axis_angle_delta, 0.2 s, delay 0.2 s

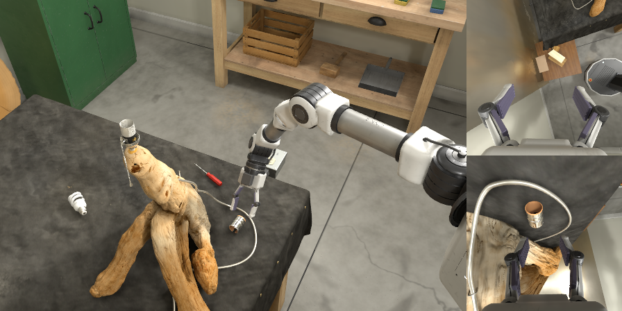R 394 -656 88, 43 44 -79, -67 74 4, 54. L 585 235 696, 39 -19 -90, -85 -45 -27, 96. Camera 710 244 1282, -21 -68 -70, -95 31 -1

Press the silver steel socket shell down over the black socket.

right position: -0.1 -1.3 -1.9; rotation: -0.54 -0.52 -0.66 3.7
left position: 0.1 0.0 0.0; rotation: -0.75 -0.63 0.20 0.1
